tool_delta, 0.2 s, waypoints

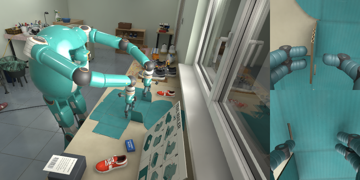R 3 689 904, 0 100 0, 31 0 95, 71, tips 0 -44 146, 12 45 147, -12 43 147. L 127 656 1088, 1 100 0, -30 0 -96, 23, tips 0 21 130, 12 -20 131, -12 -20 130. Base. Camera 1476, 3 49 87, 100 -6 0

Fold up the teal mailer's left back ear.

R501500500500500500502t500498500i500499500m500501500 L498497501501500500492t500496500i500505500m500505500 B500500500
